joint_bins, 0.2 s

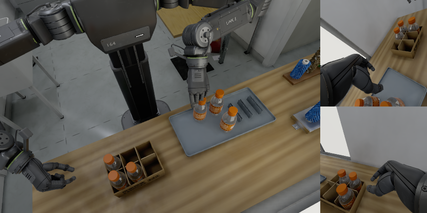R joints 98 77 -113 98 127 -30 7, 534 -302 1078, -3 64 -77, 100 5 0, 6, tips 13 26 104, 13 52 105, 5 37 62, -8 34 56, -18 33 50. L joints 87 57 -87 133 58 -70 59, 449 129 1104, 0 -1 -100, -93 37 0, 27, tips 12 -12 105, 12 -66 105, 5 -37 62, -9 -34 55, -18 -33 50. Torso joints 820. Base. Camera 766 -58 1610, -55 13 -83, 35 93 -9

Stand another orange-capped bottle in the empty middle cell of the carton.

128 128 128 128 128 128 128 20 128 128 128 128 128 128 128 128 128 128 128 128 128 128 128 120 155 124 140 118 138 126 86 128 128 128 128 128 128 128 128 128 128 128 128 128 128 128 128 128 128 128
